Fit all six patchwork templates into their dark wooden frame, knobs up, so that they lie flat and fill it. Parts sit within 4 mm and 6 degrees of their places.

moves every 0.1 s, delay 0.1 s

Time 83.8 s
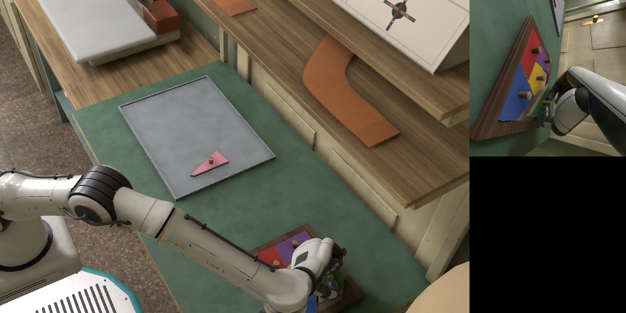C547 R558783408568572508489500599002t524548655i526581657m509561602r486558590l470556581e431699406

R498500501
R498502501500499500500
R498503500
R498503500
R499502500
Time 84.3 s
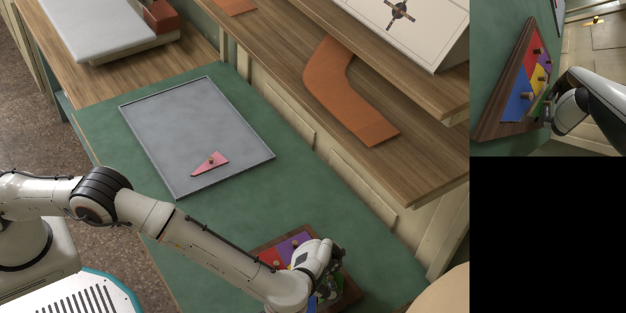C547 R558785408568573508488499599002t524548655i526581657m509561602r486558590l470556581e432700406

R499503500
R498504496
R497503492
R497501491
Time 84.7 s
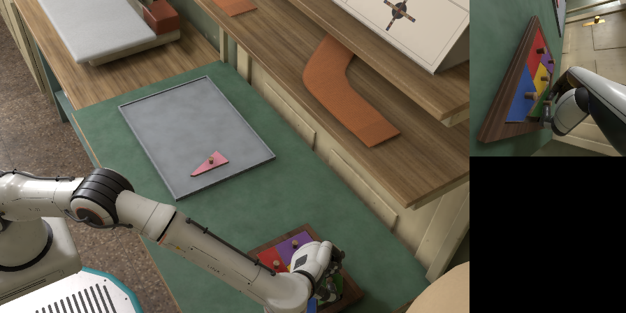C547 R558787407568573508488500599002t524548655i526581657m509561602r486558590l470556581e432701406

R498501492
R498500495
hold
hold
